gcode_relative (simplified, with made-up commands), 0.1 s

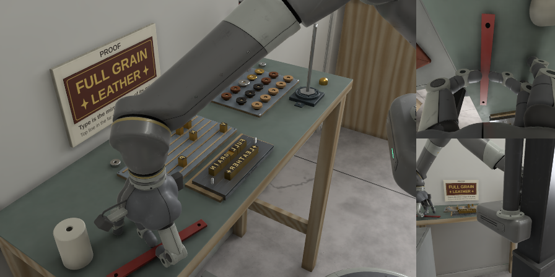R 582 350 14, 3 -2 -100, 81 -58 3, 12, tips 0 -19 158, 30 95 175, 0 16 160, -30 96 176. Base. Camera 334 833 631, 23 -79 -57, -97 -26 -3

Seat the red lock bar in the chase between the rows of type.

G91 G1 X0.0 Y0.0 Z0.0 A0.0 B0.0 C0.0 S11.4
M100 (thumb) 0.0 -2.5 1.0
M100 (middle) 0.0 3.0 1.0
